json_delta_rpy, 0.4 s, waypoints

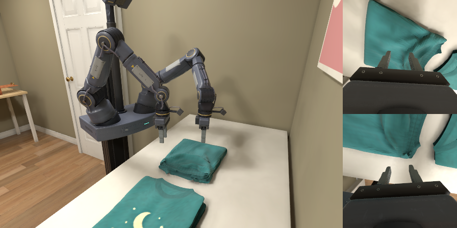R 422 -15 147, 0 0 -100, 57 -82 0, 50. L 542 155 131, 0 0 -100, 57 -82 0, 50. Base. Camera 1068 -563 580, -69 64 -34, 69 73 -1

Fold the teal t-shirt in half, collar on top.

{"right": {"position": {"x": 0.0, "y": -0.2, "z": 0.0}, "rotation": {"roll": 0.2, "pitch": 0.2, "yaw": -0.4}}, "left": {"position": {"x": -0.1, "y": -0.5, "z": 0.5}}, "base": {"forward": 1.4, "left": 25.6, "turn_left": -10.6}}
